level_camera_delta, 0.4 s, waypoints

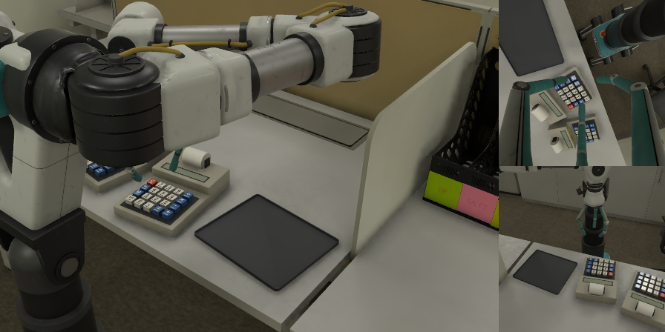R -191 635 967, -1 100 1, -100 -1 0, 69, tips 0 -41 200, 36 21 200, -35 21 200. Camera 821, 1 55 84, 100 -1 0

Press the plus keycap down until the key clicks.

R498483497499500500501t500500500i500500500m500500500
